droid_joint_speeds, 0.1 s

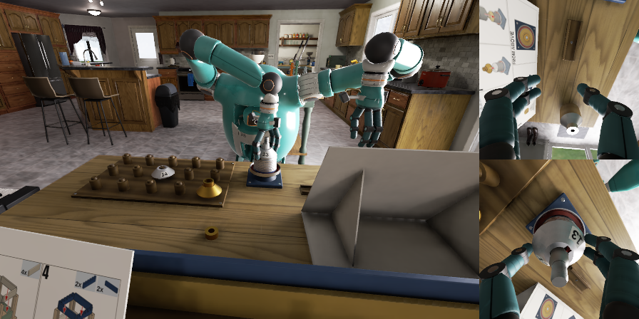R joints 144 22 -101 95 -58 66 114, 370 115 104, -1 -2 -100, -92 40 0, 78, tips 0 -49 146, 12 46 147, -12 46 147. L joints 134 105 -97 110 -70 96 -131, 415 398 204, 0 -1 -100, -95 -30 0, 57, tips 0 37 146, 12 -37 147, -12 -37 147. Torso joints 414. Base. Camera 1119 260 423, -86 -28 -42, -31 95 0

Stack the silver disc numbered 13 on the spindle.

[0.00, 0.00, 0.00, 0.00, 0.00, 0.00, 0.00, 0.35, 0.000, -0.016, 0.000, 0.000, 0.018, 0.000, 0.000, 0.017, 0.000, 0.00, 0.00, 0.00, 0.00, 0.00, 0.00, 0.00, 0.55, 0.000, 0.000, 0.000, 0.000, 0.000, 0.000, 0.000, 0.000, 0.000, 0.000, 0.000, 0.000, 0.00]
